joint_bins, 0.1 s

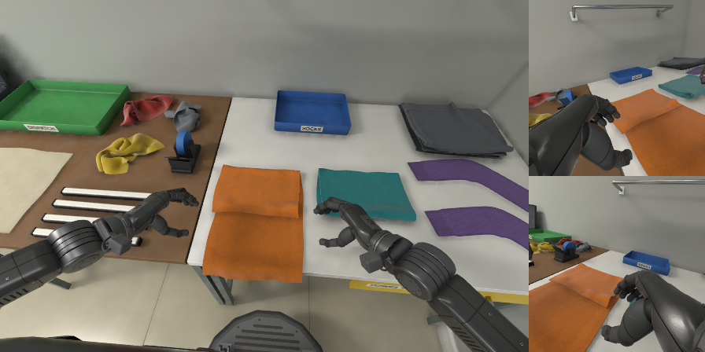R joints -11 44 -23 131 25 -35 45, 342 -113 899, 18 57 -80, 94 13 30, 57, tips 15 11 124, 21 83 125, 4 83 126, -13 83 121, -27 85 109. L joints -20 69 -17 126 33 -12 54, 342 212 899, 18 -58 -80, -94 13 -31, 57, tips 15 -11 124, 21 -83 125, 4 -83 125, -13 -83 121, -28 -86 110. Torso joints 353. Base. Head 4 52. Camera 68 6 1438, 61 4 -79, 7 -100 0

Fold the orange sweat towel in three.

127 134 124 129 126 138 120 152 128 128 128 128 128 128 128 128 128 128 128 128 128 128 128 123 131 129 128 121 138 121 152 128 128 128 128 128 128 128 128 128 128 128 128 128 128 128 128 128 128 128 128 128
